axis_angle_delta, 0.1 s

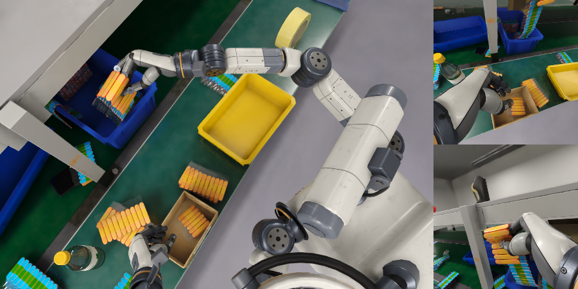R 529 264 1190, 1 90 -43, 82 24 52, 0, tips 15 40 124, 22 51 126, 4 54 125, -12 43 120, -27 49 109. L 222 379 1025, 6 -62 -79, -92 -33 19, 13, tips 15 -32 125, 21 -61 125, 4 -61 125, -13 -61 121, -27 -63 109. Camera 101 311 1796, 28 -21 -94, -61 -79 -1

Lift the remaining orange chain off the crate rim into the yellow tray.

right position: 0.1 0.0 4.4; rotation: 0.40 -0.92 0.00 6.3; thumb: 0.5 2.7 -1.3; index: -0.3 -2.1 -1.0; middle: 0.0 -0.9 -0.5; ring: 0.0 0.0 0.0; little: -0.1 0.0 0.0
left position: 0.0 0.0 0.0; gripper: 1.3; thumb: 0.0 0.0 0.0; index: 0.1 0.0 0.0; middle: -0.1 0.0 -0.1; ring: 0.0 0.0 0.0; little: 0.0 0.0 0.0
